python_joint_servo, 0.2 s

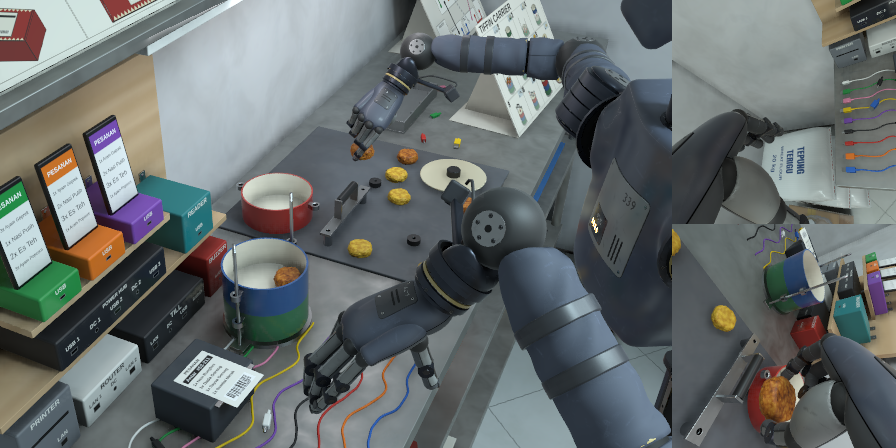R joints 118 112 -120 91 117 -61 -97, 380 -591 167, 37 -20 -91, 49 87 0, 29, tips 15 16 125, 15 77 125, 6 44 69, -9 41 61, -21 40 55. L joints 75 61 -42 124 71 -102 51, 475 270 375, 0 0 -100, -100 0 0, 96, tips 15 12 123, 21 -106 124, 4 -106 125, -13 -107 122, -28 -104 102. Torso joints 788. Base. Camera 575 861 973, -8 -82 -56, -100 8 2
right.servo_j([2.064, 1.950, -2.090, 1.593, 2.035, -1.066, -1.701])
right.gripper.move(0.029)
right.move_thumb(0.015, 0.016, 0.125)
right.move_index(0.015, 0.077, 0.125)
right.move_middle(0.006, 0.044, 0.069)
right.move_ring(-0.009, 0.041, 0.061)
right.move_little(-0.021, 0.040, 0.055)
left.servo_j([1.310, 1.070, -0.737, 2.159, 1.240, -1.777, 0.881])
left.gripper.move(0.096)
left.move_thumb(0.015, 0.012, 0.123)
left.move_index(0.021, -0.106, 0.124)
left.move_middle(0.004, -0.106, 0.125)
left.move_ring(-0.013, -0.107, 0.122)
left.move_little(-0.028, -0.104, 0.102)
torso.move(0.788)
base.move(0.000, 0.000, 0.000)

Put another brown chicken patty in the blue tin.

right.servo_j([2.047, 1.837, -2.082, 1.603, 2.004, -0.966, -1.525])
right.gripper.move(0.014)
right.move_thumb(0.015, 0.020, 0.124)
right.move_index(0.015, 0.072, 0.125)
right.move_ring(-0.010, 0.040, 0.061)
left.servo_j([1.310, 1.071, -0.737, 2.159, 1.241, -1.776, 0.881])
